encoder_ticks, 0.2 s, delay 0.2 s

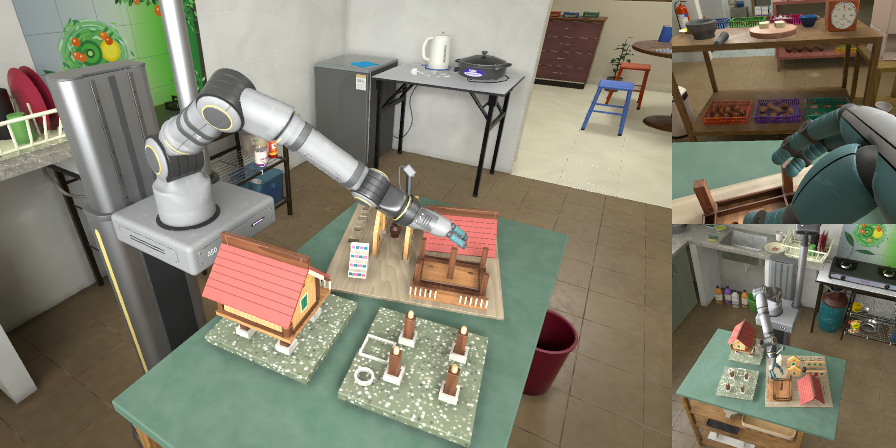R joints 12 49 36 92 25 -10 8, 638 222 144, 22 70 -68, 95 -32 -1, 40, tips 13 13 105, 18 66 106, 3 66 105. Torso joints 582. Base. Camera 839 -556 641, -46 72 -52, 84 54 -1
2184,2600,2454,3090,2335,1935,2144,40,13,13,105,18,66,106,3,66,105,582,0,0,2048

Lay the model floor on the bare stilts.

2328,2785,2641,2923,2126,2189,2002,40,12,13,105,18,66,105,3,66,106,582,0,0,2048
